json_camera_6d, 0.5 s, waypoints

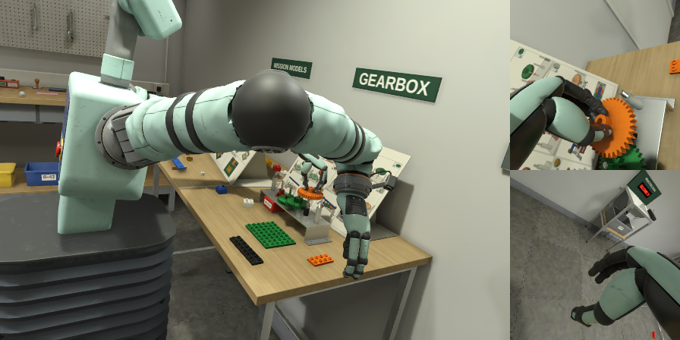R 162 158 589, -13 94 31, -12 29 -95, 46, tips 13 10 104, 20 69 105, 5 68 105. L 165 51 999, -13 94 31, -98 -17 12, 10, tips 13 -26 105, 21 -49 105, 6 -50 106. Base. Camera 466, 13 -94 -30
{"right": {"position": [0.162, 0.158, 0.589], "rotation": [0.983, 0.163, -0.078, -0.124, 0.291, -0.949], "gripper": 0.046, "thumb": [0.013, 0.010, 0.104], "index": [0.020, 0.069, 0.105], "middle": [0.005, 0.068, 0.105]}, "left": {"position": [0.165, 0.051, 0.999], "rotation": [-0.164, 0.287, -0.944, -0.978, -0.172, 0.118], "gripper": 0.010, "thumb": [0.013, -0.026, 0.105], "index": [0.021, -0.049, 0.105], "middle": [0.006, -0.050, 0.106]}, "base": [0.000, 0.000, 0.000]}

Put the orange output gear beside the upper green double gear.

{"right": {"position": [0.162, 0.158, 0.589], "rotation": [0.984, 0.163, -0.078, -0.124, 0.290, -0.949], "gripper": 0.046, "thumb": [0.013, 0.010, 0.105], "index": [0.020, 0.069, 0.105], "middle": [0.005, 0.068, 0.105]}, "left": {"position": [0.164, 0.063, 1.003], "rotation": [-0.165, 0.287, -0.944, -0.978, -0.173, 0.118], "gripper": 0.000, "thumb": [0.014, -0.041, 0.100], "index": [0.019, -0.042, 0.103], "middle": [0.005, -0.042, 0.103]}, "base": [0.000, 0.000, 0.000]}
